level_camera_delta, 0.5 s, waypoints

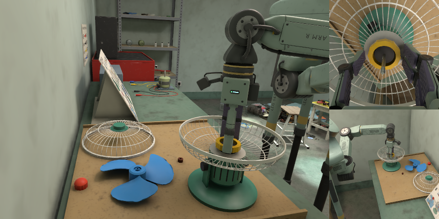R 162 235 492, 0 100 -5, 32 4 95, 69. Base. Camera 380, 2 33 95, 100 -5 0

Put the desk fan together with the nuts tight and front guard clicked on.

R500501499505384503500 B500500500
